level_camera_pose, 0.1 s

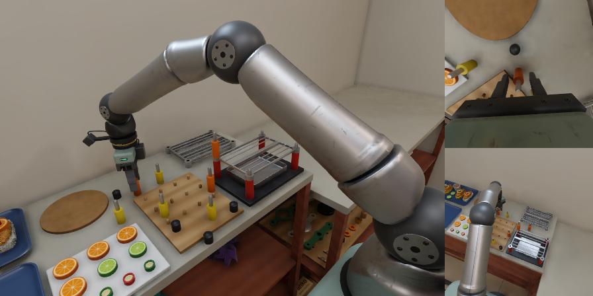R -276 428 620, 0 100 0, -19 0 98, 44. Base. Camera 471, -3 47 88, 100 5 0
R431607405500600500481500598044 B500500500

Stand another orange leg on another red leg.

R431608405500600500481500598044
